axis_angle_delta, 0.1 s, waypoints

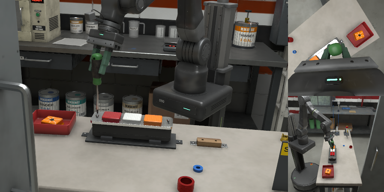R 593 -44 239, 40 2 -92, 4 -100 -1, 33. Base. Camera 1318 695 546, -75 -56 -36, -62 79 5

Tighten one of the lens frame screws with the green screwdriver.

position: 0.0 0.0 0.0; rotation: 0.00 0.00 1.00 21.0; gripper: 2.3
base: 0.0 -0.1 0.0
